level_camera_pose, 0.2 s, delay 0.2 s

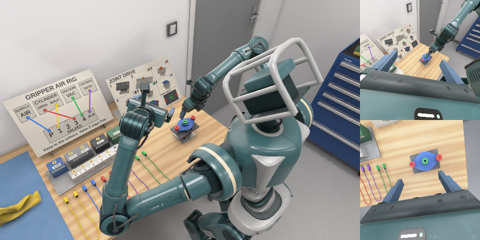R 62 783 825, -21 95 25, 76 0 65, 90. L -72 533 597, 17 43 89, 94 21 -28, 110. Base. Camera 1818, 1 71 70, 100 -2 0
R516696456479595525576500565090 L482633399517543589594521472110 B500500500

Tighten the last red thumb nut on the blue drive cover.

R516695456478594525574499567090
